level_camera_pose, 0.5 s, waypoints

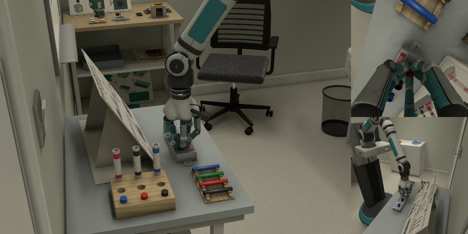R 0 659 1173, 0 100 0, -98 0 19, 15, tips 0 -13 146, 13 -3 146, 10 13 146, -10 14 147, -14 -4 146. Base. Camera 714, -1 44 90, 100 3 0
R500665543500600500402500519015t500500500i500500500m500500500r500500500l500500500 B500500500

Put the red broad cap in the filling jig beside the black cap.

R500667543501600500402501519001t500507497i488504493m491491493r509488492l512506492
